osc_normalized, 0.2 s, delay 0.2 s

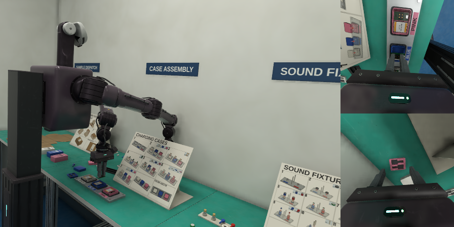R 619 -179 66, 0 0 -100, -85 52 0, 68. L 217 -93 80, 0 0 -100, -100 0 0, 13. Base. Camera -441 -1076 550, 76 64 -12, 65 -75 8

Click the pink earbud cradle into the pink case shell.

[0.001, 0.005, -0.061, 0.000, 0.000, 0.000, -0.24, -0.001, -0.009, -0.060, 0.001, 0.002, -0.014, 0.79, 0.000, 0.000, 0.000]
